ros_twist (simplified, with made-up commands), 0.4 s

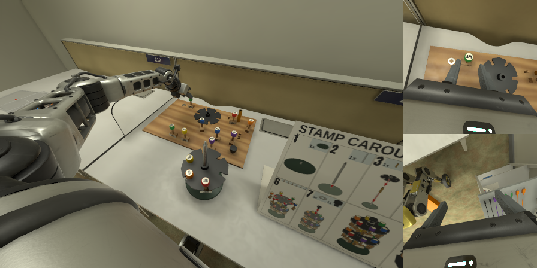R 57 -572 282, 0 0 -100, 0 -100 0, 110. L 648 465 105, 67 0 -74, 1 -100 1, 40. Base. Head 31 45. Camera 110 43 477, 61 37 -70, 52 -85 0

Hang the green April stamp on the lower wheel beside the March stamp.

right_twist: {linear: {x: 0.000, y: 0.000, z: 0.000}, angular: {x: 0.00, y: 0.00, z: 0.00}}
right_gripper: {position: 0.110}
left_twist: {linear: {x: 0.031, y: 0.004, z: -0.029}, angular: {x: 0.01, y: -0.01, z: 0.09}}
left_gripper: {position: 0.040}
cmd_vel: {linear: {x: 0.000, y: 0.000}, angular: {z: 0.000}}
head: {pan: 0.00, tilt: 0.00}
